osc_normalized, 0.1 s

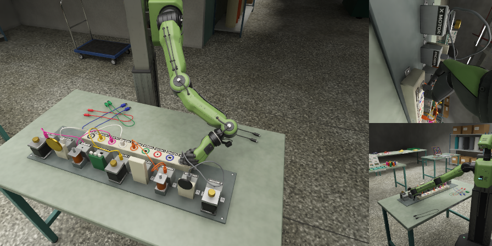R 149 -703 69, -84 23 -49, -24 -97 -4, 8, tips 17 31 125, 16 62 126, 7 45 63, -11 43 55. Base. Camera 173 -1316 796, -2 75 -66, 100 2 -1

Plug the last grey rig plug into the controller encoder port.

[0.000, 0.000, 0.030, 0.000, 0.007, -0.011, 0.74, 0.000, 0.000, 0.000, 0.000, 0.000, 0.000, 0.000, -0.003, 0.010, 0.003, -0.001, 0.011, 0.000, 0.000, 0.000]
